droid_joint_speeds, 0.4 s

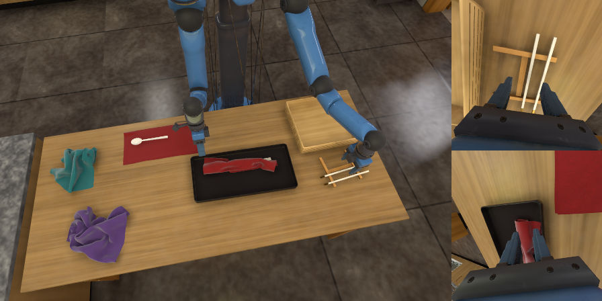R joints 8 9 129 4 -113 -96, 504 -265 98, 42 0 -91, -91 0 -42, 27. L joints 13 51 55 0 -106 -97, 682 359 69, -1 0 -100, 99 11 -1, 59. Torso joints 599. Base. Camera 1021 -232 1121, -44 6 -90, 18 98 -2

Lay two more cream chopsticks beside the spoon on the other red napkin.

[0.00, 0.00, 0.00, 0.00, 0.00, 0.00, 0.71, 0.06, 0.20, -0.50, 0.01, 0.30, -0.03, 0.38, 0.000, 0.000, 0.000, 0.000]
